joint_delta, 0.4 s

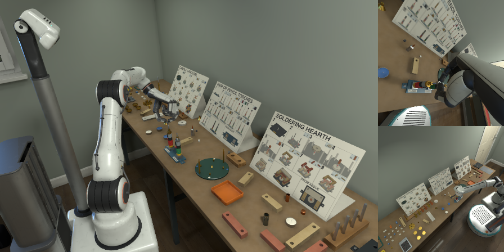R joints -71 36 69 -77 114 45, 383 504 178, -9 -36 -93, 97 -26 0, 0, tips 25 52 154, 26 78 157, 9 62 96, -14 59 85, -31 57 77. Torso joints 457. Base. Camera 153 -734 827, 24 85 -48, 95 -30 -7

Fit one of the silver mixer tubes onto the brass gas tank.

R515490503546477493501t500503499i500498499m500500500r500500500l501500500 B500500500
